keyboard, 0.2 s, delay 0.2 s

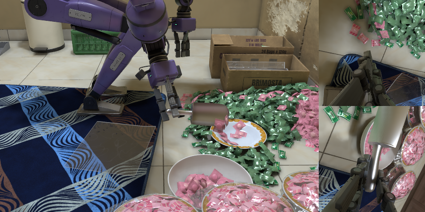R 43 510 922, 26 75 -61, 22 -66 -72, 19. L 109 499 1474, 0 99 -17, 51 -15 -85, 0. Camera 745, 0 47 88, 100 0 0

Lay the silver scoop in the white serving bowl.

R> a12 r1 s19 k6 e2 x19
